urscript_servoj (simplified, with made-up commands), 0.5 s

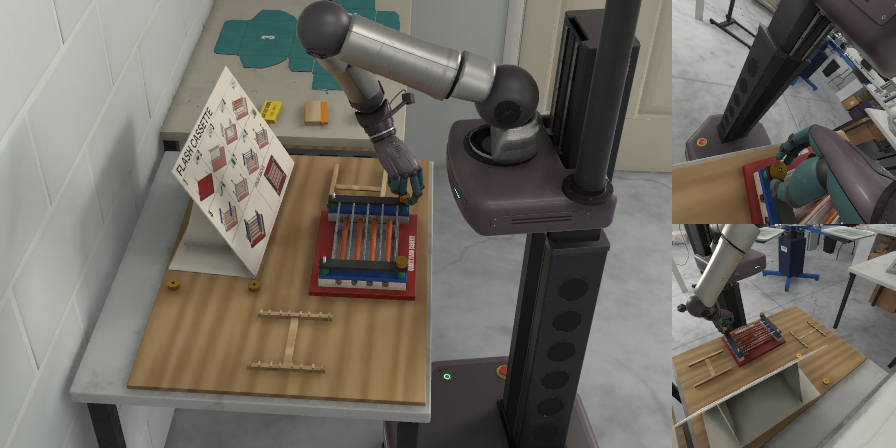R joints 12 70 -44 114 -128 -66 -39, 209 -190 103, 0 0 -100, -58 82 0, 27, tips 15 26 125, 24 67 126, 6 69 125, -10 41 66, -21 39 60. Torso joints 800. Base. Camera 482 1424 1345, -6 -77 -63, -100 9 -1
servoj([0.2028, 1.2207, -0.7723, 1.9862, -2.2396, -1.1524, -0.6803])
rq_move(184)
set_thumb([0.015, 0.026, 0.125])
set_index([0.024, 0.067, 0.126])
set_middle([0.006, 0.069, 0.125])
set_ring([-0.010, 0.041, 0.066])
set_little([-0.021, 0.039, 0.060])
set_torso([0.800])
set_base([0.000, 0.000, 0.0000])

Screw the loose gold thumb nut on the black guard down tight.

rq_move(249)
set_thumb([0.017, 0.053, 0.116])
set_index([0.022, 0.049, 0.121])
set_middle([0.005, 0.054, 0.121])
set_ring([-0.010, 0.041, 0.063])
set_little([-0.020, 0.039, 0.057])
set_base([0.000, 0.000, -0.0002])
